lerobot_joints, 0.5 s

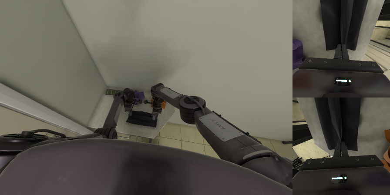R joints 59 -12 -110 22 -73 16 40, 424 -6 824, -37 5 -93, 93 -4 -38, 2. L joints 17 -4 11 60 -48 -100 -51, 429 192 825, -37 -4 -93, -93 3 37, 2. Torso joints 899. Base. Head 9 57. Camera 126 13 1597, 53 8 -84, 15 -99 0
{"right_j1.pos": 59.1, "right_j2.pos": -12.2, "right_j3.pos": -110.1, "right_j4.pos": 21.7, "right_j5.pos": -72.8, "right_j6.pos": 15.5, "right_j7.pos": 39.9, "right_grip.pos": 2, "left_j1.pos": 16.7, "left_j2.pos": -3.5, "left_j3.pos": 11.2, "left_j4.pos": 59.5, "left_j5.pos": -48.4, "left_j6.pos": -100.3, "left_j7.pos": -50.7, "left_grip.pos": 2, "t1.pos": 899.5, "forward.pos": 0.0, "left.pos": 0.0, "turn_left.pos": 0.0, "pan.pos": 8.7, "tilt.pos": 57.2}

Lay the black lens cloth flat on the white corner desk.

{"right_j1.pos": 59.8, "right_j2.pos": -6.2, "right_j3.pos": -105.6, "right_j4.pos": 33.1, "right_j5.pos": -71.2, "right_j6.pos": 7.3, "right_j7.pos": 43.4, "right_grip.pos": 18, "left_j1.pos": 14.9, "left_j2.pos": -3.0, "left_j3.pos": 10.1, "left_j4.pos": 62.5, "left_j5.pos": -48.9, "left_j6.pos": -98.5, "left_j7.pos": -49.7, "left_grip.pos": 18, "t1.pos": 899.5, "forward.pos": 0.0, "left.pos": 0.0, "turn_left.pos": 0.0, "pan.pos": 8.8, "tilt.pos": 57.2}
